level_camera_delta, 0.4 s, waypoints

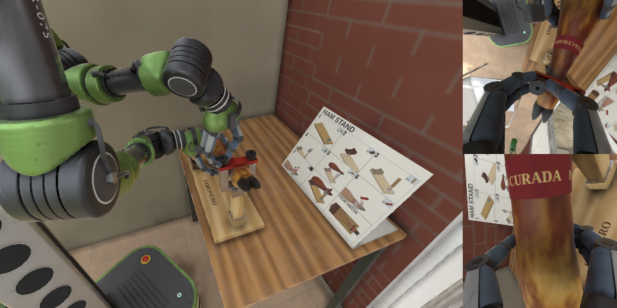R -29 455 571, 76 64 11, -51 70 -49, 78, tips 0 -43 145, 12 50 147, -12 55 146. L -22 340 430, -2 100 -1, 80 2 59, 16, tips 0 16 143, 12 -14 145, -12 -20 146. Base. Camera 646, 0 61 79, 100 0 0

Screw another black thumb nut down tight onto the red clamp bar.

R498496499500501499485t500528494i500469496m500465497 L502498498500575498484t500490496i500507498m500509497 B500500500
